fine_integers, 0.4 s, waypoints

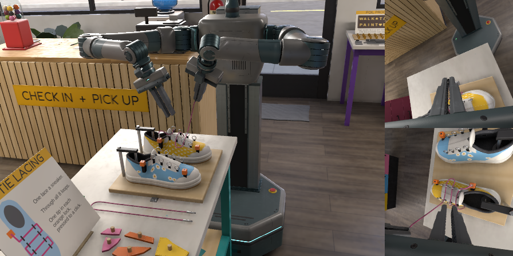R 544 -160 1015, 1 43 -90, 1 -90 -43, 12. L 467 -66 1055, -41 -32 -85, 13 91 -40, 5. Base. Camera 1765 306 1574, -86 -27 -43, -27 96 -6
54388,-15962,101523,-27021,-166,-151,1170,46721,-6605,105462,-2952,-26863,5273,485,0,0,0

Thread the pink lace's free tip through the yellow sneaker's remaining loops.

48842,-14584,100976,-26930,-178,35,1170,45596,-5126,110728,-10745,-25709,3138,0,2,-2,2
